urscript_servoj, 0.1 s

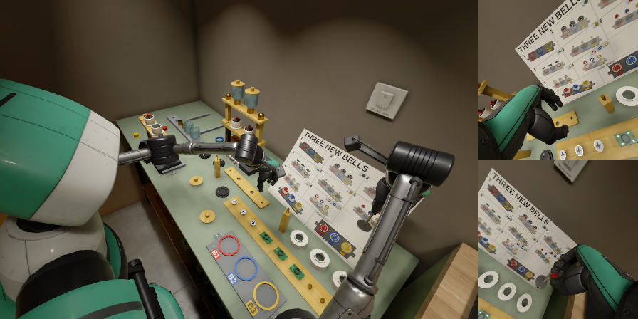R joints 93 36 -31 73 49 -98 10, 671 -308 1056, 0 -1 -100, 100 7 0, 5, tips 15 35 125, 24 55 126, 6 54 126, -10 43 56, -22 42 51. L joints 90 13 -63 88 37 -101 67, 607 -14 918, -1 1 -100, -99 -15 0, 38, tips 15 -20 124, 23 -73 125, 6 -73 125, -10 -40 66, -22 -39 60. Torso joints 150. Base. Camera 201 -364 1443, 49 61 -62, 80 -60 4
servoj([1.6271, 0.6320, -0.5429, 1.2669, 0.8549, -1.7105, 0.1713]) # right
rq_move(242) # right
set_thumb([0.015, 0.035, 0.125]) # right
set_index([0.024, 0.055, 0.126]) # right
set_middle([0.006, 0.054, 0.126]) # right
set_ring([-0.010, 0.043, 0.056]) # right
set_little([-0.022, 0.042, 0.051]) # right
servoj([1.5699, 0.2237, -1.1050, 1.5408, 0.6529, -1.7590, 1.1619]) # left
rq_move(155) # left
set_thumb([0.015, -0.020, 0.124]) # left
set_index([0.023, -0.073, 0.125]) # left
set_middle([0.006, -0.073, 0.125]) # left
set_ring([-0.010, -0.040, 0.066]) # left
set_little([-0.022, -0.039, 0.060]) # left
set_torso([0.150])
set_base([0.000, 0.000, 0.0000])

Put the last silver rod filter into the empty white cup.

servoj([1.6267, 0.6317, -0.5428, 1.2655, 0.8553, -1.7099, 0.1708]) # right
rq_move(255) # right
set_thumb([0.015, 0.044, 0.122]) # right
set_index([0.022, 0.049, 0.123]) # right
set_middle([0.006, 0.052, 0.125]) # right
set_little([-0.021, 0.041, 0.051]) # right
servoj([1.6221, 0.0762, -1.1900, 1.3609, 0.6491, -1.6882, 1.2172]) # left
rq_move(153) # left
set_thumb([0.015, -0.021, 0.124]) # left
set_little([-0.021, -0.039, 0.059]) # left
set_base([0.000, 0.000, 0.0001])
